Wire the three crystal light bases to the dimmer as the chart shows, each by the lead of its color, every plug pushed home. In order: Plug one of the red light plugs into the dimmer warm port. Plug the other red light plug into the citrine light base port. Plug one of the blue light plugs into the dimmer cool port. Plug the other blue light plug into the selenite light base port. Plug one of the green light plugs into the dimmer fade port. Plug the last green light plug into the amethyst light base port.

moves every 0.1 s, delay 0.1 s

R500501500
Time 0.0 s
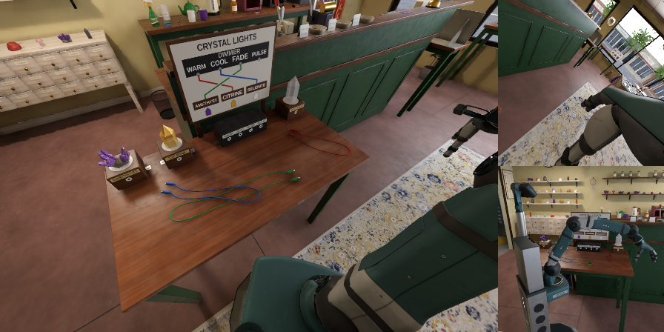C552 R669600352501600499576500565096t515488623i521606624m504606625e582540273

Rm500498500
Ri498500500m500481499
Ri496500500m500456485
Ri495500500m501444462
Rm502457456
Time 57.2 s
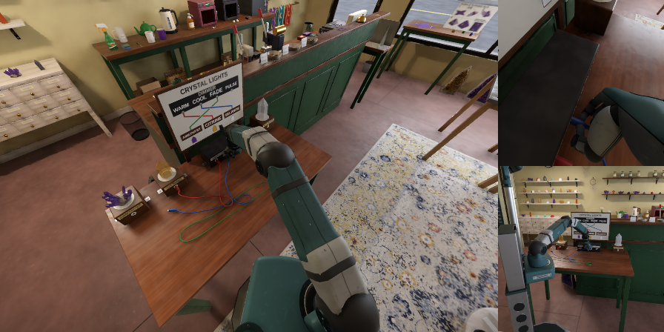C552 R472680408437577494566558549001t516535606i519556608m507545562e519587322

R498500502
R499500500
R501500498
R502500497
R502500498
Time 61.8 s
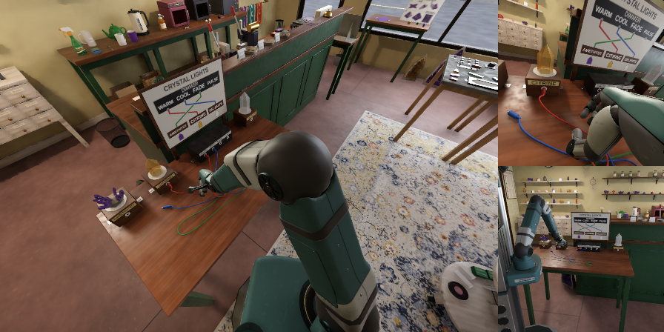C552 R451662348460591490476500597014t517527607i518567608m506544574e518548286

B440503451
B445502456
B453502462
B463501469
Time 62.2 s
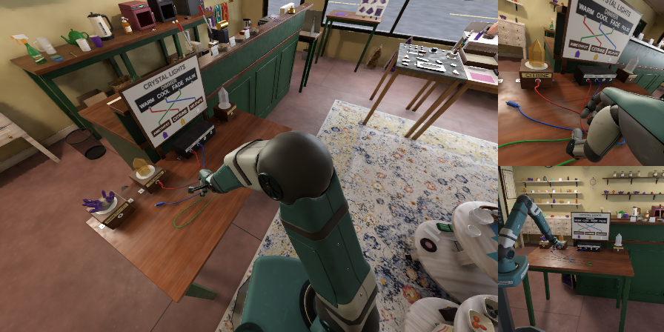C552 R451662348460591490476500597014t517527607i517567608m506544574e518548286

B475501480
B489501491
R499502501
hold
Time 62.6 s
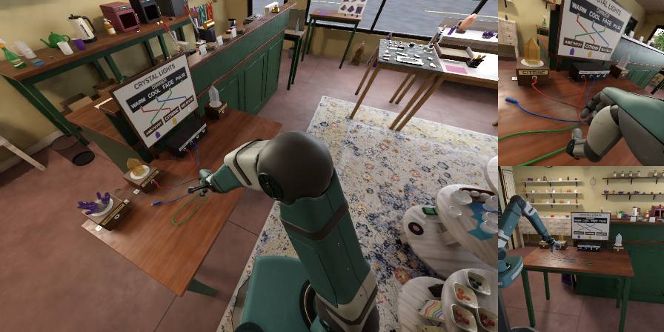C552 R450662348460591490476500597014t517527607i518567608m506544574e518548286

hold
hold
hold
hold
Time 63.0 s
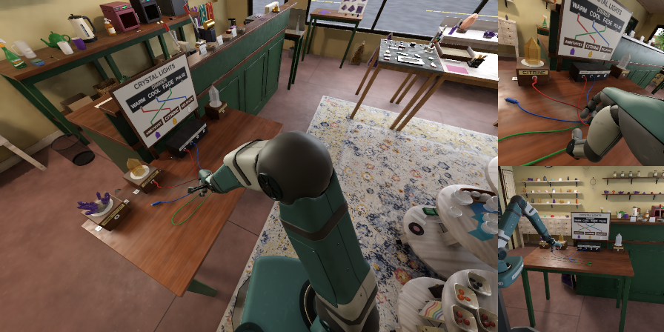C552 R450663348460591490476500597014t517527607i517567608m506544574e518548286

hold
R489504500500498500500 B500500500
R477509501500497500500
R467512501500496500500
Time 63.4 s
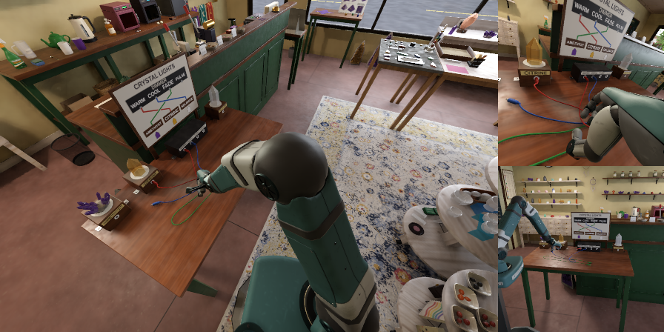C552 R445664348461591489473500596014t517527607i518567608m506544574e515550287

R462513501500495500500
R459514501500495500500
R457515502500495500500
R458514501500495501500
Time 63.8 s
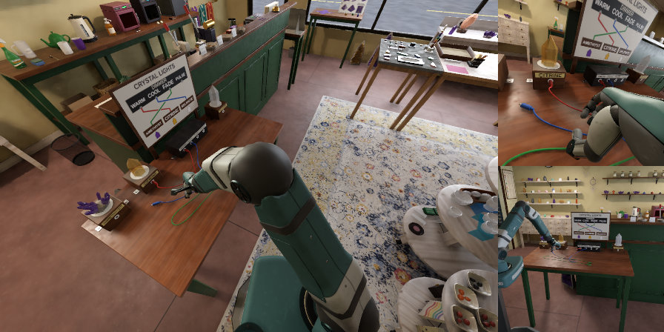C552 R425671349462592485465501594014t517527607i517567608m506544574e505559291

R461513501501496501500
R466512501500496501500
R470510500500497500500
R476508500500498501500
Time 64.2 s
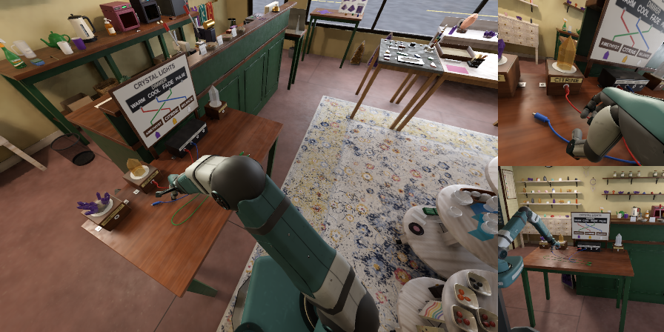C552 R411675349463592483460501592014t517527607i518567608m506544574e497569292

R483506500501498501500
R491504500
hold
R500501500
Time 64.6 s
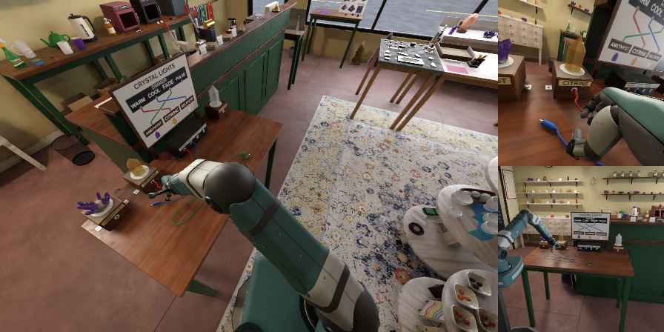C552 R408676349463591484459500591014t517527607i518567608m506544574e494572293

hold
R499502500
R492506496500499500500
R484512491500497501500
R478516488501497501500
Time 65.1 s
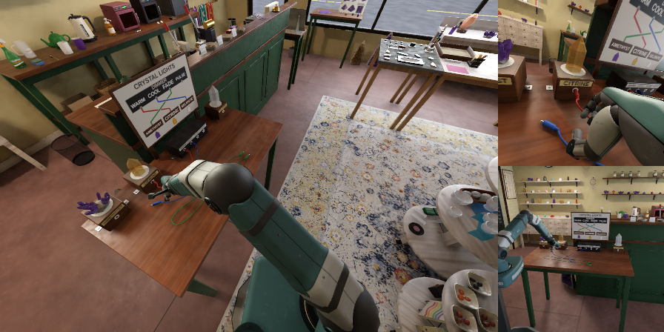C552 R405678348463591483458500591014t517527607i518567608m506544574e492575293

R477518488500496501500
R483518491500497500500
R489518493
R494515496500499500500
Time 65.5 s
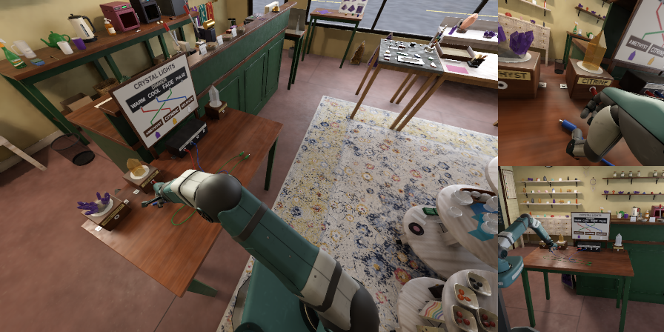C552 R397685343464591481453499588014t517527607i518567608m506544574e487583292

R497511499
R499506500
R500503500499500500500
hold
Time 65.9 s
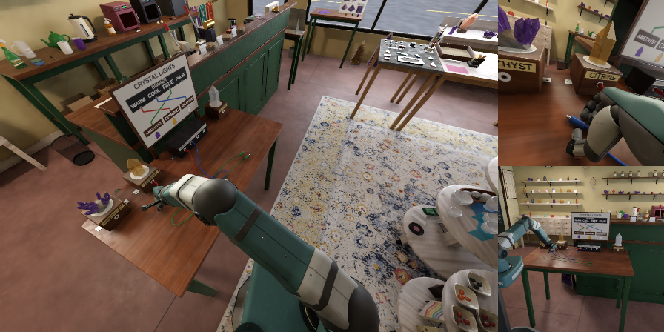C552 R395689343464591481453500588014t517527607i518567608m506544574e486586292

R500502500500500500500
Rt500505500i500495500
hold
Ri500495500
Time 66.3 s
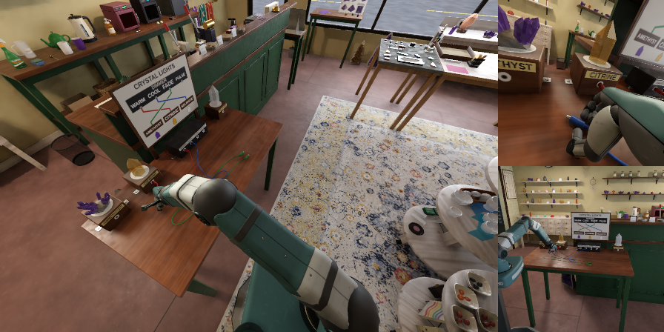C552 R395689343464591481453500588009t518530606i518564608m506544574e486586292

Ri501495500
Ri501495500
Rt500502500i501495500
Rt500503500i500495500
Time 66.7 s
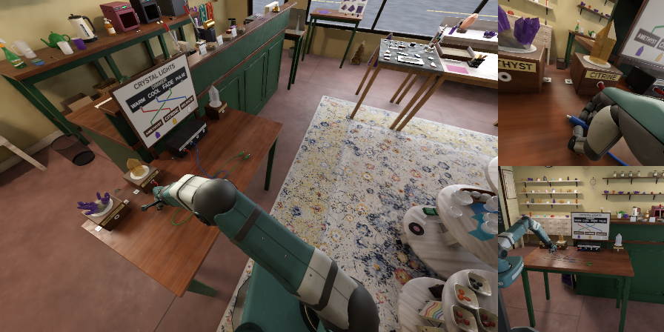C552 R395689343464591481453500588004t518532606i519558608m506544574e486586292

Rt500504500i500499500
Rt500501499i500498498m500500499
Rt500504497i501495496m500500497
Rt500506496i501492495
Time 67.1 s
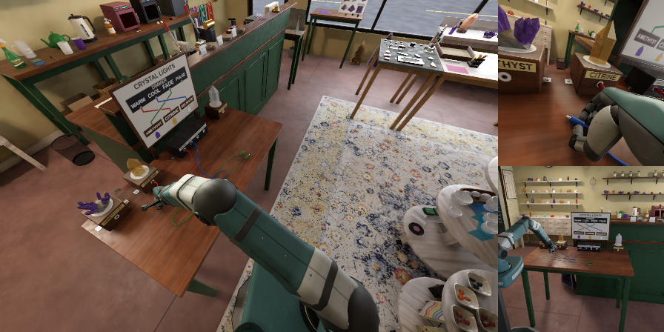C552 R395689343464591481453500588002t518533606i518557607m506544573e486586292

Rt500504498i501495498m500500497
Rt500501500i500498500m500500497
Rm500500497
Ri500497499m500500497
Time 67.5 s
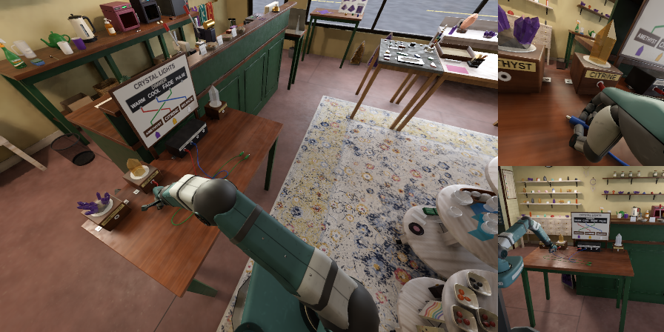C552 R395689343464591481453500588002t518534606i518557608m506544569e486586292

R500500500t500502499i501496498m500500497
R500492500t500503498m500500497
R502483501t500501499i501497498m500500497
R511477504498503500500
